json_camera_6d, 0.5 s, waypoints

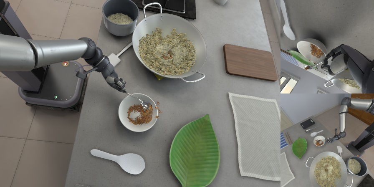R -53 -10 629, 80 58 -14, -5 30 95, 0, tips 15 32 90, 16 42 91, 5 38 52, -8 37 47. Camera 682, 15 -36 -92
{"arm": {"position": [-0.053, -0.010, 0.629], "rotation": [-0.597, 0.755, -0.272, -0.049, 0.304, 0.951], "gripper": 0.000, "thumb": [0.015, 0.032, 0.090], "index": [0.016, 0.042, 0.091], "middle": [0.005, 0.038, 0.052], "ring": [-0.008, 0.037, 0.047]}}

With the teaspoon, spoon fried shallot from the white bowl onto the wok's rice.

{"arm": {"position": [-0.053, -0.010, 0.629], "rotation": [-0.597, 0.754, -0.275, -0.053, 0.305, 0.951], "gripper": 0.000, "thumb": [0.017, 0.039, 0.087], "index": [0.018, 0.035, 0.086], "middle": [0.005, 0.038, 0.053], "ring": [-0.008, 0.036, 0.047]}}
